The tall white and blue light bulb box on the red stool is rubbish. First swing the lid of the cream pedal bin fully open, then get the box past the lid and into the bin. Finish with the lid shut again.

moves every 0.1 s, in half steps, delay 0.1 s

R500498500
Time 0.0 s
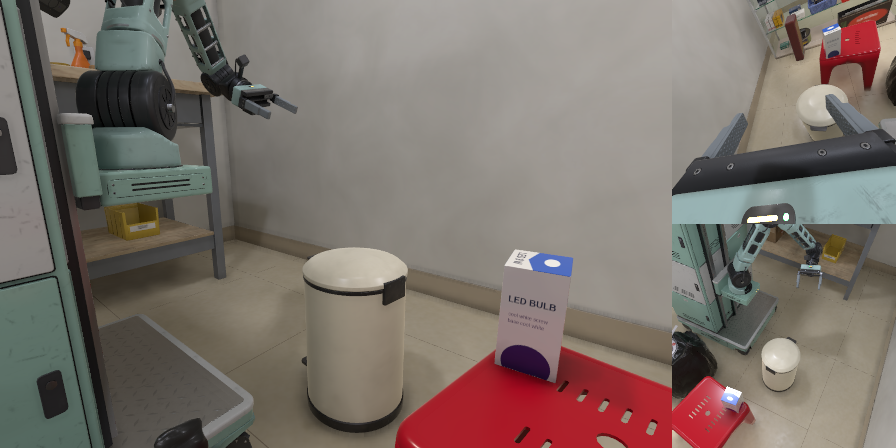C513 R468477497582544463452517414110e413397454

R504504501506504499500
R510514503515510496500
R515524506523514495500
R519530508527518493500
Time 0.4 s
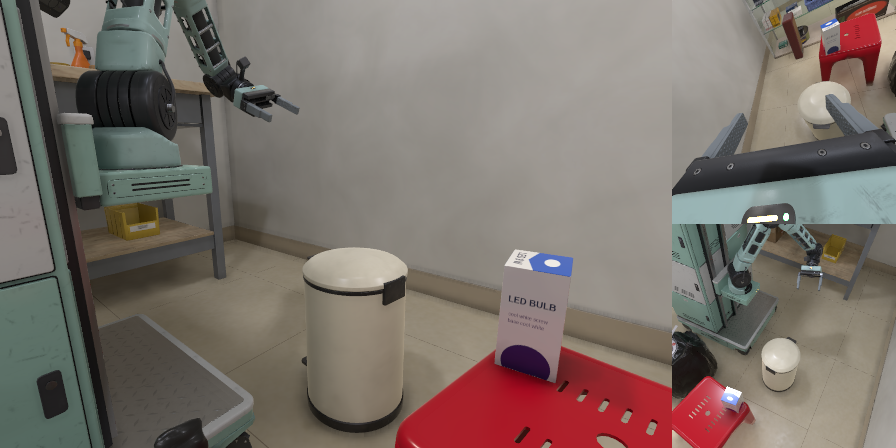C513 R469479498581545462449523417110e413397455

R519534506531520494500
R520540504533522494500
R520542503535522492500
R520546501535522492500
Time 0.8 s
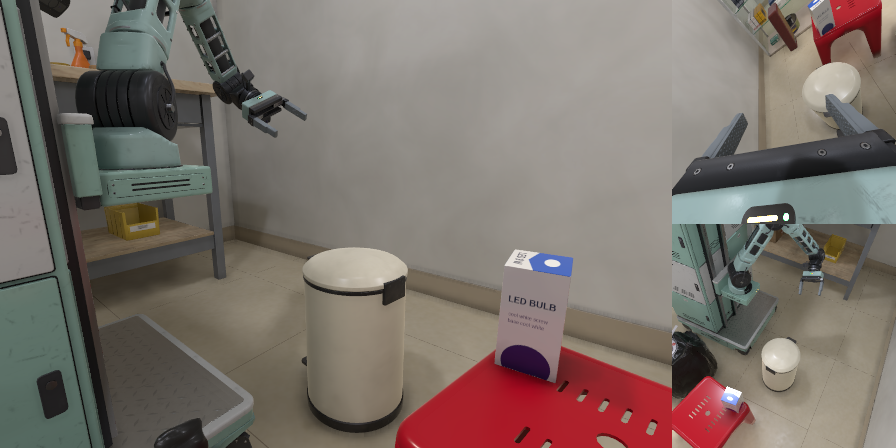C513 R473486499578549461440542432110e414400459

R519548496535522492500
R519550494535524492500
R517552492535524492500
R515554490533522494500
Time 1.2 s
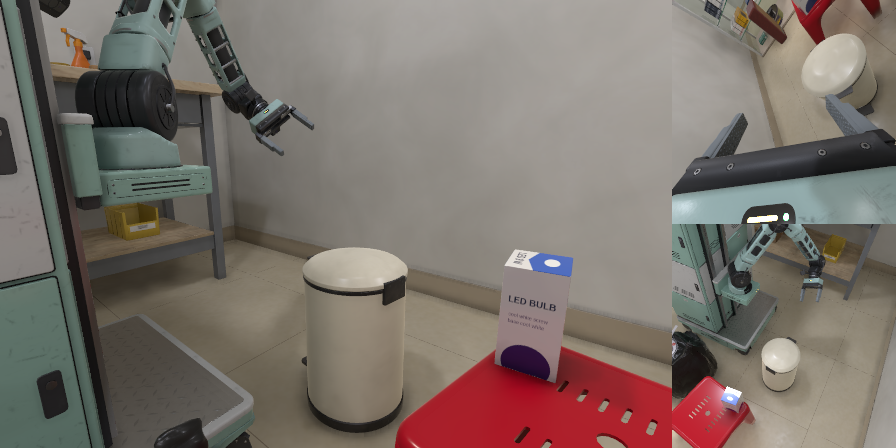C513 R477496499575554461433559455110e415403464

R514556484533522494500
R512560481535522492500
R511562479535522492500
R511564477535522492500
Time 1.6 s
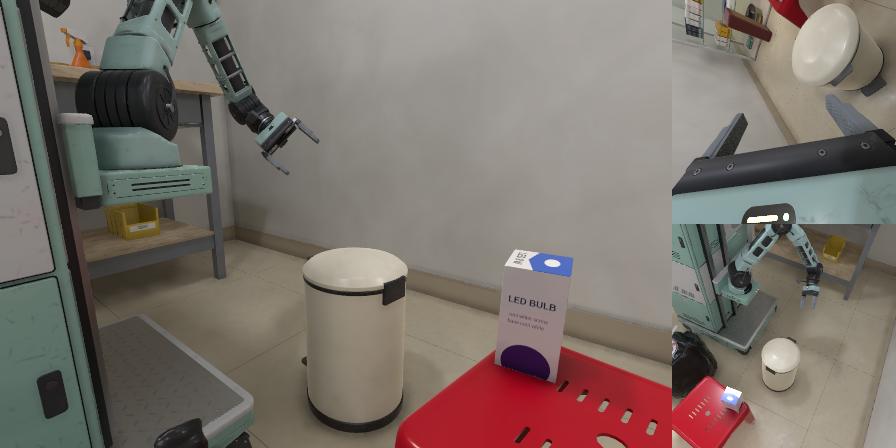C513 R480508496572560464432570480110e416406468

R509568473535522492500
R508570469535522492500
R506572467535522494500
R505576462535522494500
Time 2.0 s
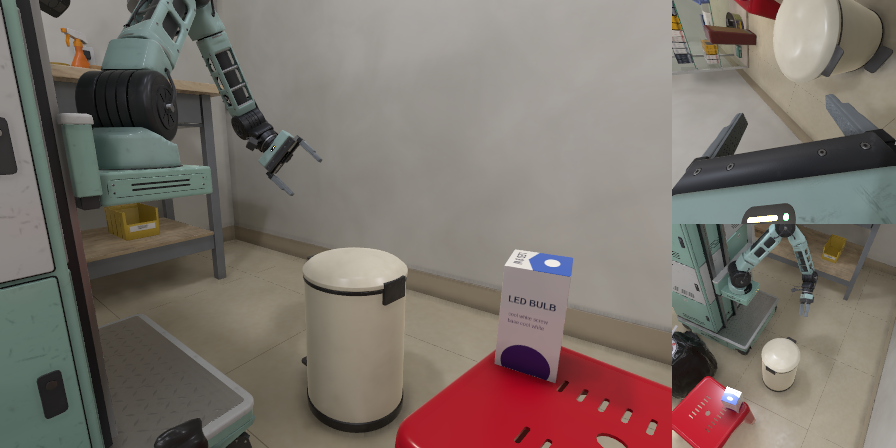C513 R483522490570564468435575508110e416410474

R503580458533522492500
R504580456533522492500
R502580456533522492500
R500578454531520494500
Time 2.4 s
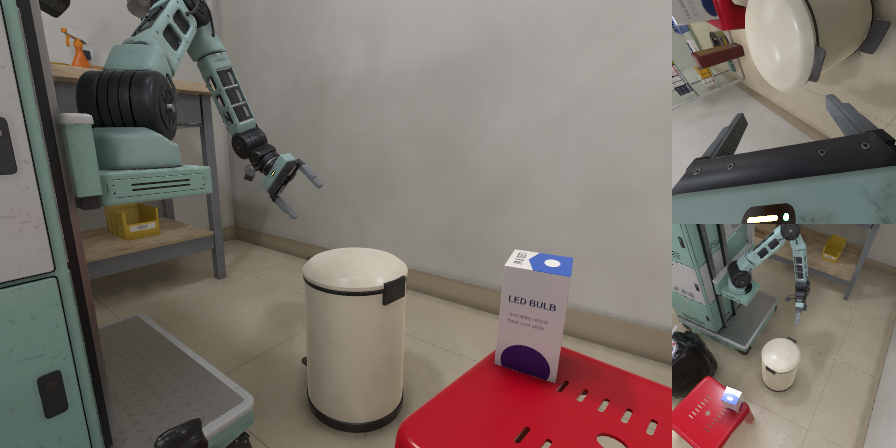C513 R484538482568568472442573535110e412419482

R499566460525516495500
R498550467521512497500
R499532478514508498500
R498516486508506499500
